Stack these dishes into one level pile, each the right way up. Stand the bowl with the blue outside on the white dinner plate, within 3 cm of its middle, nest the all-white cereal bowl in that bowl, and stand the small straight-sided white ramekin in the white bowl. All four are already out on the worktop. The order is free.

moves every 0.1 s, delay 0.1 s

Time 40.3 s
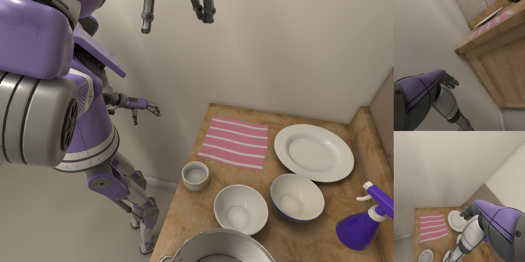C545 R490541362500600499587500549096t515488623i521606624m504606625r487607622e456538291 L436687453521598506407522471096t515512623i521394624m504394625r487393622e334626427

R512504501t500504501i500497501m500496500r500496500
R526512502501501500500t500509501i500491501m500491500r500491500
R535524503500503499500t500511501i500489501m500488500r500488500
R536534503500504498500t500513500i500488500m500488500r500488500
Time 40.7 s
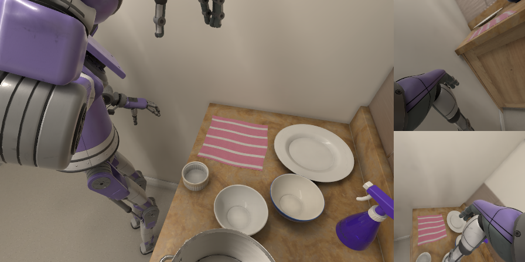C545 R497545363500600500588500548089t515495624i521598626m504600625r488600622e459539291 L436687454521598506407522471096t515512623i521394624m504394625r487393622e334626427

R533541502500506497500t500512500i500489500m500488500r500488500
R530544501500508497500t500512500i500489500m500488500r500488500
R529546501500510496500t500513500i500489500m500488500r500488500
R528547500499511495500t500502500i500501500m500499500r500495500
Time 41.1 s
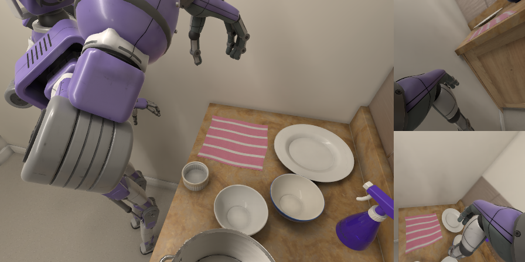C545 R511562364503600500592497539059t515510624i521584626m504584625r488584622e467550291 L436687453521598507407522471096t515512623i521394624m504394625r487393622e334626427

R526549499498513494500t501511499i500495500m500498500r500496500
R524549499498514494500t499500500i500497500m500497500e529559512
R523548499498516493500t500503500m500495500r500497500e520550512
R522548496498517493500t500505500i500496500m500498500e505529506
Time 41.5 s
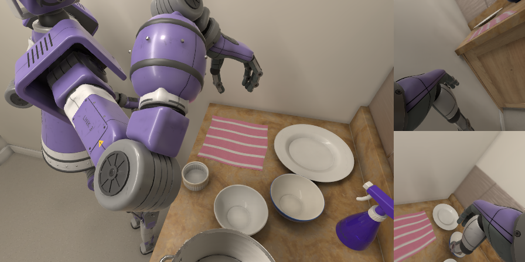C545 R522583364510599497597491522047t515517624i521579626m504579625r488578622e479571294 L436687454521598507407522471096t515512623i521394624m504394625r487393622e334626427

R518540495497515494500t502521496i500488498m500495499e496502497
R515535495497513495500t500503500i500496500m500498500e492472493
R515532494497513495500t499493501i500502500e493436496
R516534493497514494500e500422510
